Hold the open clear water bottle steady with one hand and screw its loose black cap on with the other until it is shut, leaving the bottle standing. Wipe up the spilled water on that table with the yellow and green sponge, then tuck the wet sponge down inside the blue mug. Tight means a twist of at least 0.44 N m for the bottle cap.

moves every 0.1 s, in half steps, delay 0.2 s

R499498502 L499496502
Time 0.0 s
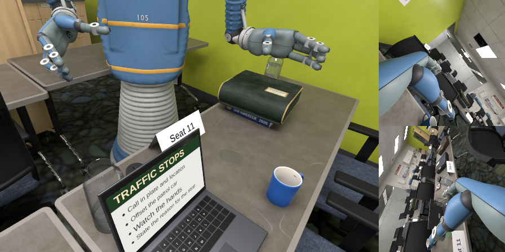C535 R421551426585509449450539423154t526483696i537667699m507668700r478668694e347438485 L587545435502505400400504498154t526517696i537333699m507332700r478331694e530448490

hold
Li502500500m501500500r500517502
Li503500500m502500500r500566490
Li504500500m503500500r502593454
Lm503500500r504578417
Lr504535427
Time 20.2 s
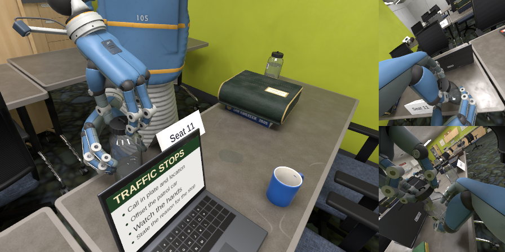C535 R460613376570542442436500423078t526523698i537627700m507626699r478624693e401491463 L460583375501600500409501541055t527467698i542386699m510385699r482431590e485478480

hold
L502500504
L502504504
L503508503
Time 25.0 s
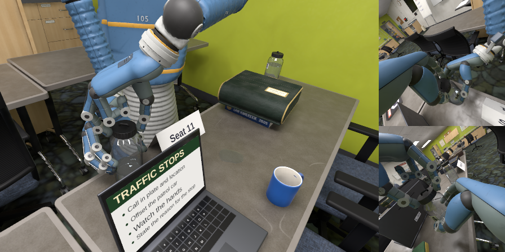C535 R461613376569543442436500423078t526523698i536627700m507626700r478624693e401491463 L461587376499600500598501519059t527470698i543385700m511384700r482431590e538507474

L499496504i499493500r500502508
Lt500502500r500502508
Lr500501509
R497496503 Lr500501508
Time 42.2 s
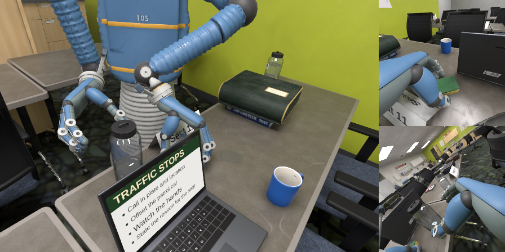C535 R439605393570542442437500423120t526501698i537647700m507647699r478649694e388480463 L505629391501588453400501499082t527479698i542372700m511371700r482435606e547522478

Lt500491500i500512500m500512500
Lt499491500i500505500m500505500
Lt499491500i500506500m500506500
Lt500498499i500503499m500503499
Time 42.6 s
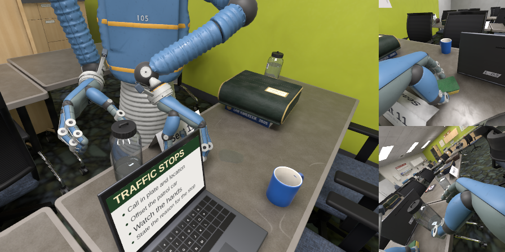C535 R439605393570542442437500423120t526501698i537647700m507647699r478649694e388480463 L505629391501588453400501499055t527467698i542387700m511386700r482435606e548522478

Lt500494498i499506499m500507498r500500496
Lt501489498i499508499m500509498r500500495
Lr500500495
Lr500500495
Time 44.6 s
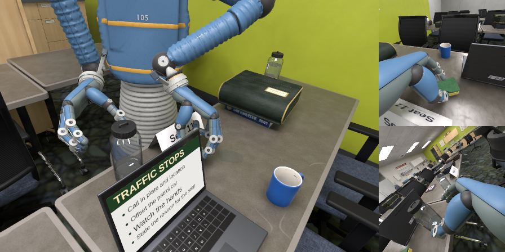C535 R439605393570542443437500423120t526501698i537647700m507647699r478649694e388480462 L516622397494588453401501514045t526464699i542394700m511392700r482435602e563514483

L602500555500538500500r500500501
L595502552500536500500
L584502548502532501500
L565498538502526501500
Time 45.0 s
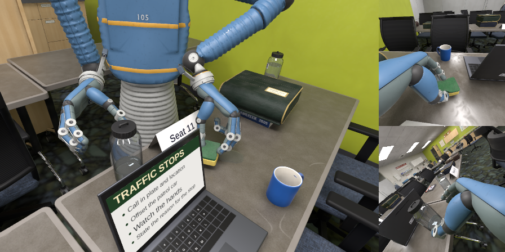C535 R439606393570542443437500423120t526501698i537647700m507647699r478649694e388480462 L531623406484588456406501535045t526464698i542394700m511392701r482435604e585509496

L547498528500518500500
R496498502 L529498518
L514498511501502498500
hold
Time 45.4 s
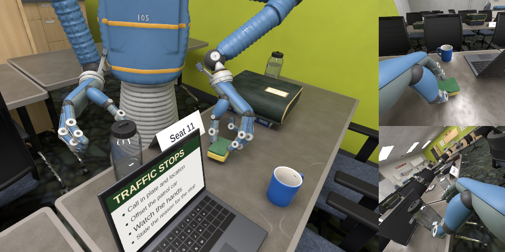C535 R439605393570542443437500423120t526501698i537647700m507647699r478649694e388480462 L541624411477588458412500548045t526464698i542394700m511392701r482435604e599506510

hold
L499496502
hold
hold
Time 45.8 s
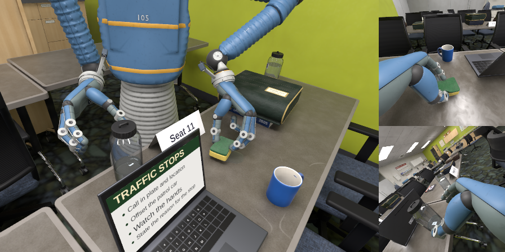C535 R439605393570542442437500423120t526501698i537647700m507647699r478649694e387480462 L543624412477588459413500549045t526464698i542394700m511392701r482435604e601506512

L499496502
hold
L497496500
L497496500500502500500
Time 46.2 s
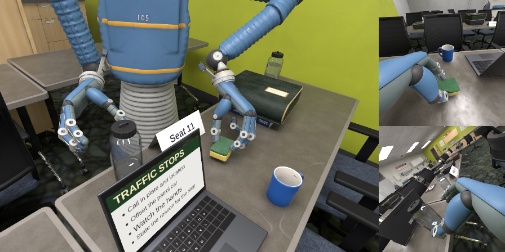C535 R439605393570542442437500423120t526501698i537647700m507647699r478649694e388480462 L543624412478588459412500548045t526464698i542394700m511392701r482435604e601506512

hold
hold
hold
L499502502
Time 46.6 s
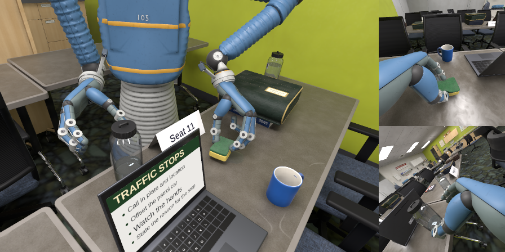C535 R439605393570542442437500423120t526501698i537647700m507647699r478649694e388480462 L543624412477588459413500549045t526464698i542394700m511392701r482435604e601506512

L499512502
L502522501
L506528499497500500500
L516522493
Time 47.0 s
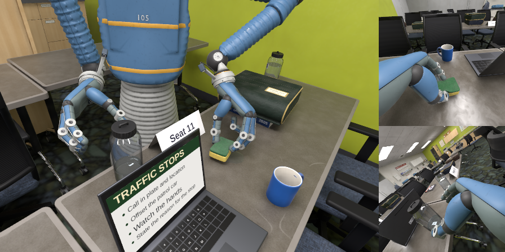C535 R439605393570542442437500423120t526501698i537647700m507647699r478649694e388480462 L543625412477588459413500549045t526464698i542394700m511392701r482435604e601506512

L530514486
L547502474
L562498468
L568498473
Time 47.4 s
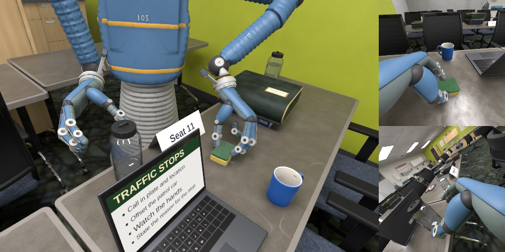C535 R439605393570542442437500423120t526501698i537647700m507647699r478649694e388480462 L545629410477588458413500549045t527465698i542394700m511393700r482435604e601509512

L565498486
L552496512
L532496534
L499496548
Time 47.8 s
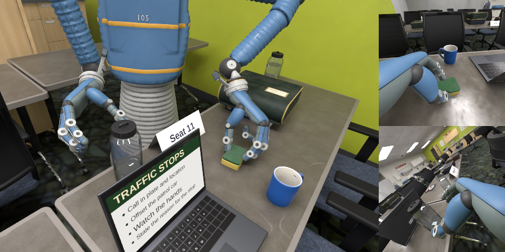C535 R439605393570542443437500423120t526501698i537647700m507647699r478649694e388480462 L556629406476588459413500549045t527465698i542394700m511393700r482435604e603508515

L468498551
L442498548
L433500544
L437498536
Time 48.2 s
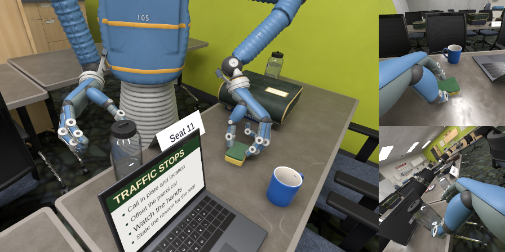C535 R439605393570542442437500423120t526501698i537647700m507647699r478649694e387480462 L557629412477588458413500549045t527464698i542394700m511393701r482435604e607507520

L449498528
L468498517
hold
hold
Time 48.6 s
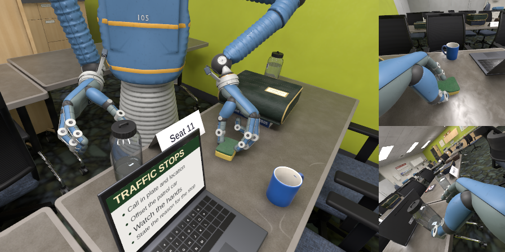C535 R439605393570542442437500423120t526501698i537647700m507647699r478649694e387480462 L548629418477588458413501549045t527464698i542394700m511393701r482435604e605509517

hold
hold
hold
L496488502
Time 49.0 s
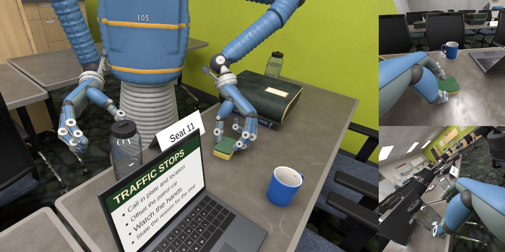C535 R439605393570542442437500423120t526501698i537647700m507647699r478649694e388480462 L547629418477588458413501549045t527464698i542394700m511393701r482435604e604509517

L496478502501500498500
L498460499503502497500
L499444494505504494500
L503428487507508488500e495460496
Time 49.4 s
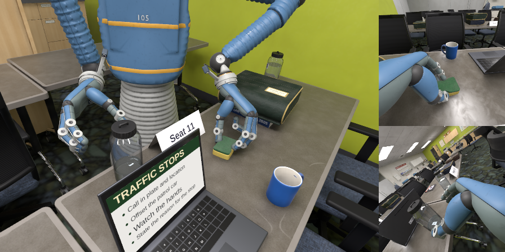C535 R439605393570542442437500423120t526501698i537647700m507647699r478649694e387480462 L547627418477588458413500549045t527464698i542394700m511393701r482435604e604508517

L504418480511510480500
L507418472516514474500
L507420467518518468500
L509424461521520465500
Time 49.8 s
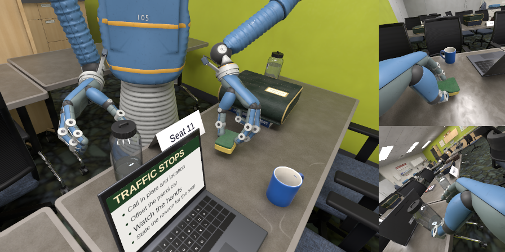C535 R439605393570542442437500423120t526501698i537647700m507647699r478649694e387480462 L547617416481591463415504553045t527464698i542394700m511393701r482435604e605502517

L509426461522522461500
L509428461522522461500
L509430461523522459500
L507430459522522461500
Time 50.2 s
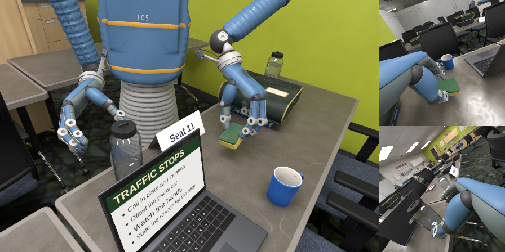C535 R439605393570542442437500423120t526501698i537647700m507647699r478649694e388480462 L550607411495597475423513562045t526464698i542394700m511393701r482435604e600491513

L507430459522522461500e439448455
L509434458522522461500e437454456
L510442456522522461500e436464455
L514454452522522461500
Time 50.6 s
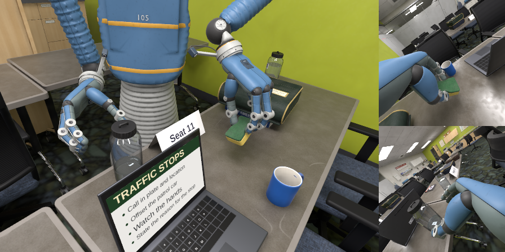C535 R439605393570542442437500423120t526501698i537647700m507647699r478649694e388480462 L553597405513598487435519573045t526464698i542394700m511393701r482435604e591481507

L515464447519522461500
L518476443519522461500
L519486438519522461500
L522494435519522461500
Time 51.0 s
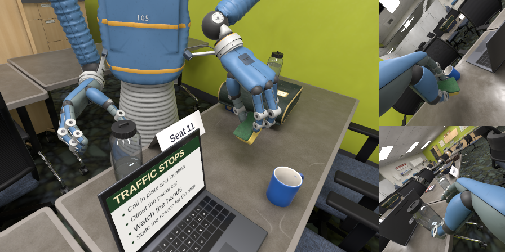C535 R439605393570542442436500423120t526501698i537647700m507647699r478649694e388480462 L556590398532595496448521583045t526464698i542394700m511393701r482435604e582474501

L523500434519522461500e426522445
L525502432519524461500e428530446
L525502435519524461500e429538447
L525502435518524463500
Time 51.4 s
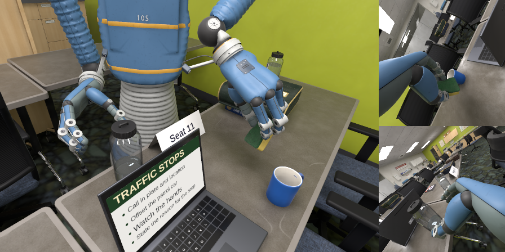C535 R439605393570542442436500423120t526501698i537647700m507647699r478649694e388480463 L561589388551586503463519591045t526464698i542394700m511393701r482435604e570473493

L525502435518524463500
L525502435518524463500
L525504435518524463500
L525504438518524463500
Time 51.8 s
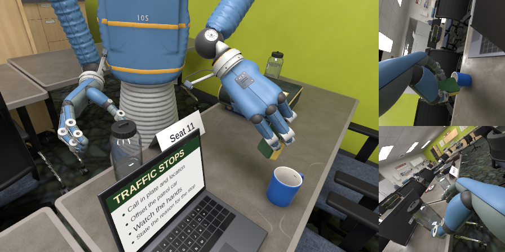C535 R439605393570542442436500423120t526501698i537647700m507647699r478649694e388480462 L566589377568573506477514596045t526464698i542394700m511393701r482435604e560477486

L525504441515524463500e444564464
L523502447514524467500
L518502456512520473500
L514502467509516479500
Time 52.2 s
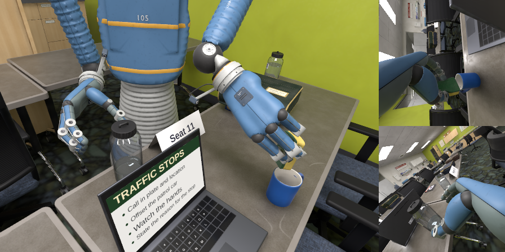C535 R439605393570542442436500423120t526501698i537647700m507647699r478649694e388480463 L571589367581558505490505599045t526464698i542394700m511393701r482435604e550483480

L509500479504512485500
hold
L501498496
hold
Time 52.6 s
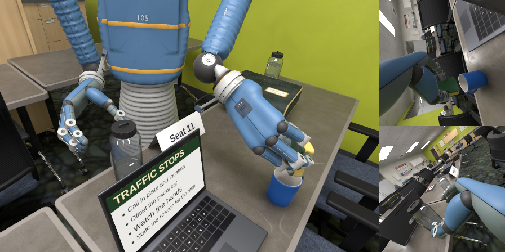C535 R439605393570542442436500423120t526501698i537647700m507647699r478649694e388480463 L574589361588548502498500600045t527464698i542394700m511393701r482435604e545488478

hold
hold
hold
hold
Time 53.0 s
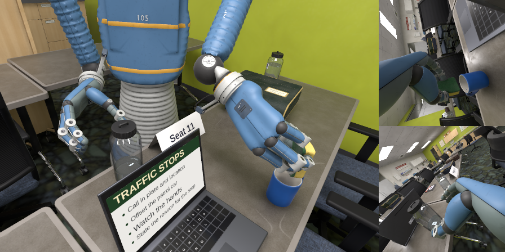C535 R439605393570542442437500423120t526501698i537647700m507647699r478649694e388480463 L574590360588548500500501600045t527464698i542394700m511393701r482435604e545488478

L499494504
L498494506
hold
hold
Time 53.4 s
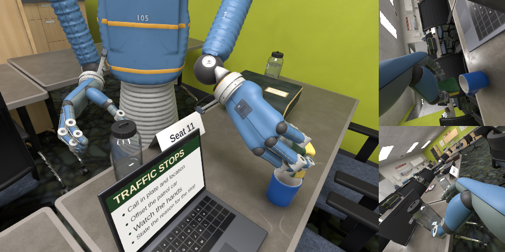C535 R439605393570542442437500423120t526501698i537647700m507647699r478649694e388480462 L574590360588548500500501600045t527464698i542394700m511393701r482435604e545488478

hold
L499504504501500498500
L499512504
L499528507
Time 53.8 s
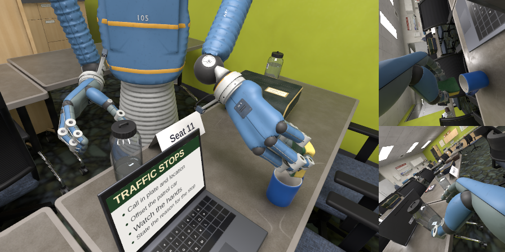C535 R439605393570542442437500423120t526501698i537647700m507647699r478649694e388480462 L574590361588548500500501600045t527464698i542394700m511393701r482435604e545488478

L498538506
L498544506
L499544504
L499542504498500499500e486562489
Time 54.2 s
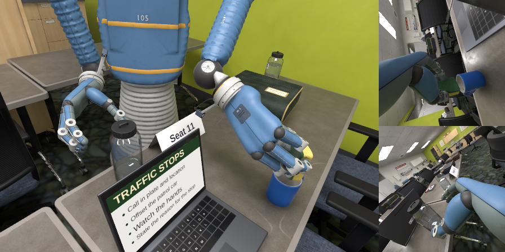C535 R439605393570542442437500423120t526501698i537647700m507647699r478649694e388480463 L574594361588547500500500600045t526464698i542394700m511393701r482435604e544491477

L499540504
L497534503
L497524503
hold
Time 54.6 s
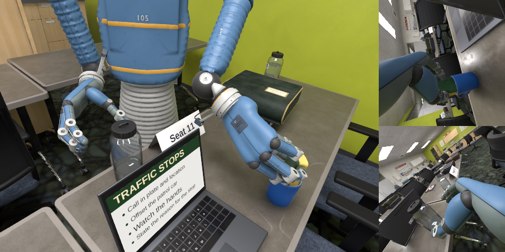C535 R439605393570542442437500423120t526501698i537647700m507647699r478649694e388480463 L574602361588547501499500600045t526464698i542394700m511393701r482435604e543496476

L497502503500500500500
hold
hold
hold
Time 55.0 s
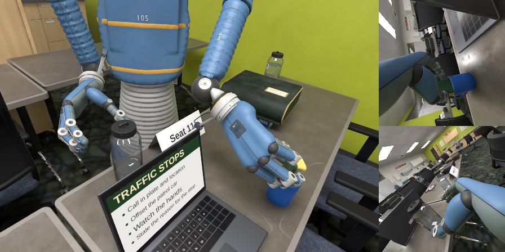C535 R439605393570542442437500423120t526501698i537647700m507647699r478649694e388480463 L574604361588547501499500600045t526464698i542394700m511393701r482435604e542499476

Lr500500501
Lt500500499i500496500m500497499
Lt500507500i500486500m500488499r500500502
Lt500512500i500481500m500482499
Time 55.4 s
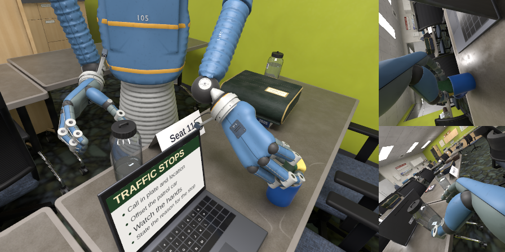C535 R439605393570542442437500423120t526501698i537647700m507647699r478649694e388480463 L574604361588547501499500600045t526464698i542394700m511392701r482435605e542500475

Lt500511500i500483500m500485500
Li500492500
Lt500502500m500498500
hold
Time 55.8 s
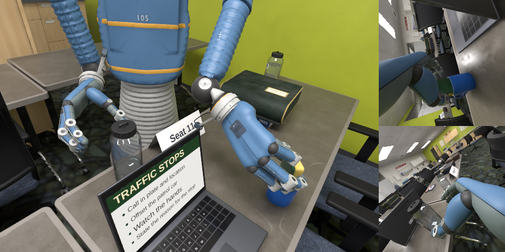C535 R439605393570542442437500423120t526501698i537647700m507647699r478649694e388480463 L574604361588547501499500600077t526477698i542374700m512374700r482435606e542499476

hold
hold
hold
hold
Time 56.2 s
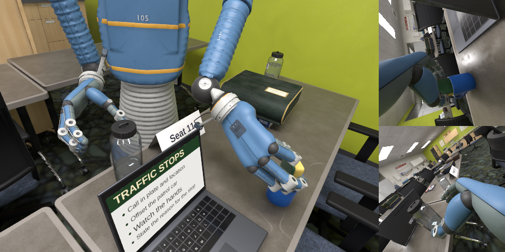C535 R439605393570542442437500423120t526501698i537647700m507647699r478649694e388480463 L574604361588547501499500600078t526477698i542373700m512373700r482435606e542499476

hold
hold
hold
L497494503
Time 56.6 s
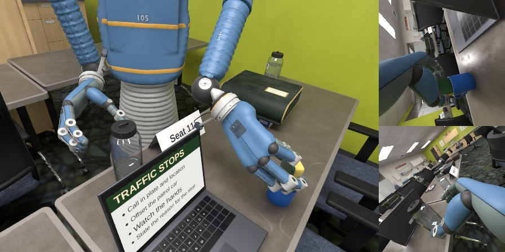C535 R439605393570542442437500423120t526501698i537647700m507647699r478649694e388480463 L574604361588547501499500600078t526477698i542373700m512373700r482435606e542499476

L497488503
L497466503
L499440502
L503420497499500507500
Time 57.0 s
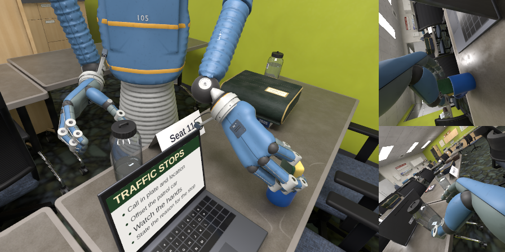C535 R439605393570542442437500423120t526501698i537647700m507647699r478649694e388480463 L574604361588547501499500600078t526477698i542373700m512373700r482435606e542499476

L505414491500500516500e528458513
L510430482500498528500e544472518
L513450475501498540500e550488518
L518468468500498547500
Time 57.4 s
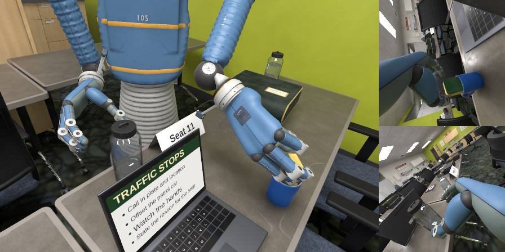C535 R439605393570542443437500423120t526501698i537647700m507647699r478649694e388480462 L574594360587550500500500600078t526477698i542373700m512373700r482435606e544491477

L521476465499500548500
L519478464498500550500
L518484466496502549500
L516500471494500542500
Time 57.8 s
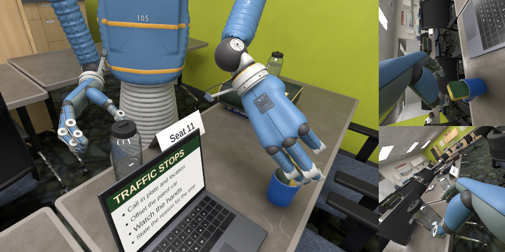C535 R439606393570542443437500423120t526501698i537647700m507647699r478649694e388480463 L576590355572569502499498600078t526477698i542373700m512373700r482435606e553487481

L512520479495500532500
L507542488495500519500
L503558497497502510500
L499566502e486566486
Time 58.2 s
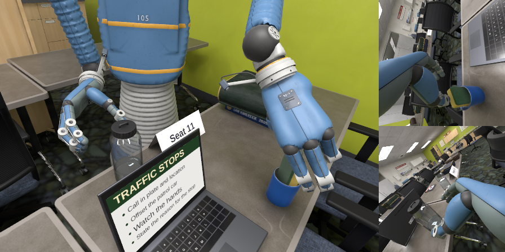C535 R439605393570542442437500423120t526501698i537647700m507647699r478649694e388480463 L578592350556583502499498600078t526477698i542373700m512373700r482435606e560490483

L497566503e481568485
L497560503e480568486
L497550503
L496536505
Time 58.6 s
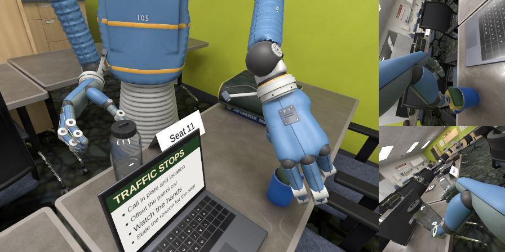C535 R439605393570542442437500423120t526501698i537647700m507647699r478649694e388480463 L578602350553585501499499600079t526478698i542373700m512373700r482435606e560497482

L498520506t501499500
hold
hold
hold
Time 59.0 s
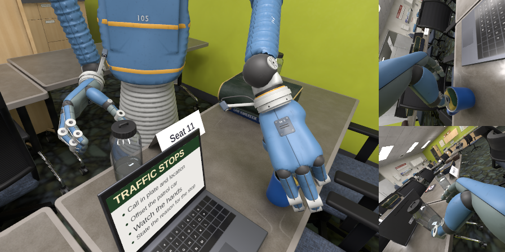C535 R439605393570542442437500423120t526501698i537647700m507647699r478649694e388480463 L578608350553585501500499600079t526478698i542373700m512373700r482435606e559501481

Lt502499500
hold
hold
L497486503t502508500i500492500m500492500
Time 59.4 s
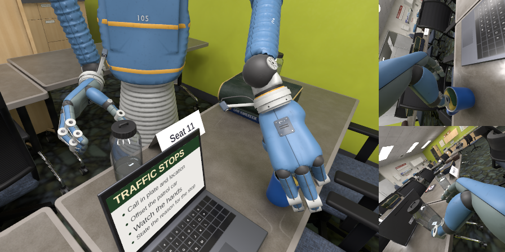C535 R439605393570542442437500423120t526501698i537647700m507647699r478649694e388480463 L578608350553585501500499600079t526478698i542373700m512373700r482435606e559502481

L499472504t502513500i500489500m500489500
L499448504t502513500
L498426509t501510500
L493404518t499502500e511458509
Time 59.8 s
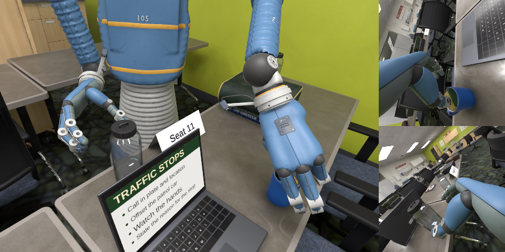C535 R439606393570542442437500423120t526501698i537647700m507647699r478649694e388480463 L578607350553585501500499600096t527486698i542365700m512364700r482435606e559501481

L487390531t499498500e520442516
L484388551t499496500e532432527
L481394567e536424535
L479408576503498500500e535432536
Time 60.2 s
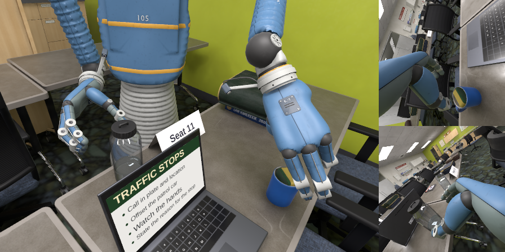C535 R439605393570542443437500423120t526501698i537647700m507647699r478649694e388480462 L577593352553585499500501600102t527490698i542363700m512362700r482435606e563491484

L479422573e527444533
L482442560
L487460544
R499498502 L493476528
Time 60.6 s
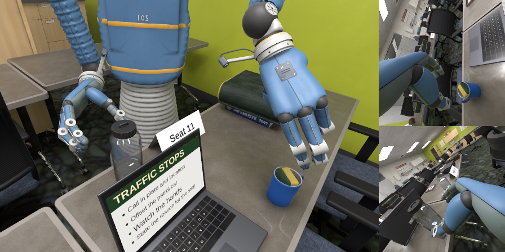C535 R439605393570542443437500423120t526501698i537647700m507647699r478649694e387480462 L574579362553585498501502600100t527489698i542363700m512362700r482435606e571477492

hold
hold
hold
hold
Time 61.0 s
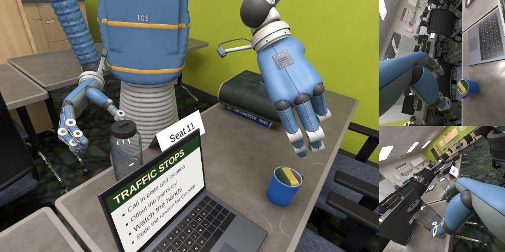C535 R439605393570542442437500423120t526501698i537647700m507647699r478649694e388480462 L573576367553585500500501600100t527488698i542363700m512362700r482435606e574472495

hold
hold
hold
hold
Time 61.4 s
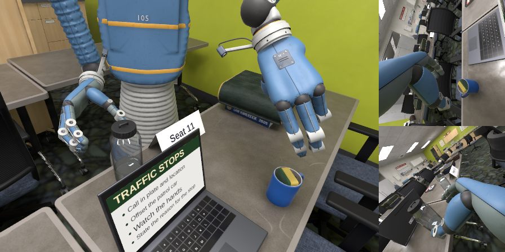C535 R439605393570542442437500423120t526501698i537647700m507647699r478649694e388480462 L573576367553585501499500600100t527488698i542363700m512362700r482435606e573472495

hold
hold
hold
hold
